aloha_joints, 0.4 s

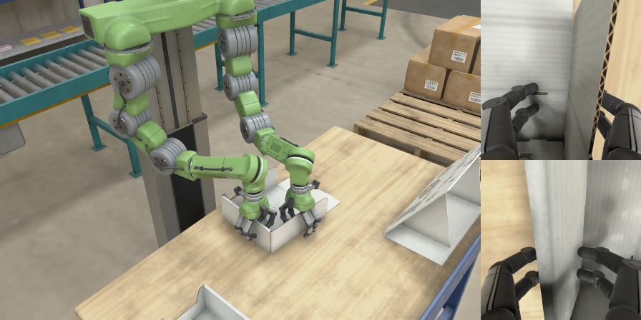R joints -21 -20 58 67 132 132 63, 430 -63 849, 0 1 -100, 0 100 1, 36, tips 19 -21 131, 18 31 131, -18 31 131, -18 -22 131. L joints -17 0 37 68 133 129 -29, 499 69 837, 3 0 -100, 100 1 3, 70, tips 18 43 145, 18 -43 145, -18 -43 145, -18 43 145. Torso joints 742. Base. Camera 1193 -727 1839, -64 52 -57, 66 75 -5
[-0.300, -0.008, 0.641, 1.195, 2.323, 2.254, -0.505, 0.56, 0.018, 0.043, 0.145, 0.018, -0.043, 0.145, -0.018, -0.043, 0.145, -0.018, 0.043, 0.145, -0.360, -0.356, 1.006, 1.174, 2.307, 2.306, 1.092, 0.29, 0.019, -0.021, 0.131, 0.018, 0.031, 0.131, -0.018, 0.031, 0.131, -0.018, -0.022, 0.131, 0.742, 0.000, 0.000, 0.000]

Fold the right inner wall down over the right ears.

[-0.305, -0.021, 0.604, 1.218, 2.358, 2.183, -0.455, 0.59, 0.018, 0.043, 0.145, 0.018, -0.047, 0.146, -0.018, -0.044, 0.147, -0.018, 0.042, 0.145, -0.358, -0.335, 0.947, 1.169, 2.329, 2.236, 1.128, 0.00, 0.019, -0.011, 0.124, 0.018, 0.005, 0.119, -0.018, 0.005, 0.119, -0.018, -0.001, 0.117, 0.740, 0.000, 0.000, 0.000]
